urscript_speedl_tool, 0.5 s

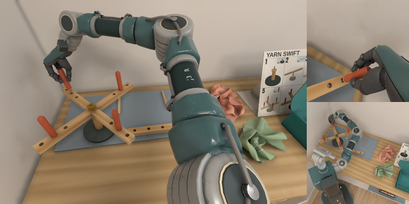R -350 341 494, -2 100 2, -100 -1 -10, 12, tips 15 33 125, 24 59 125, 6 60 126, -10 43 56, -22 42 51. Base. Head -58 43. Camera 556, 0 69 73, 100 0 0

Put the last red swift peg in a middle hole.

speedl(in_tool([0.002, -0.002, 0.026, -0.01, -0.01, 0.00]), a=5)
rq_move(254)
set_thumb([0.000, 0.000, 0.000])
set_index([0.000, 0.000, 0.000])
set_middle([0.000, 0.000, 0.000])
set_ring([0.000, 0.000, 0.000])
set_little([0.000, 0.000, 0.000])
set_base([0.000, 0.000, 0.000])
set_head([0.00, 0.00])
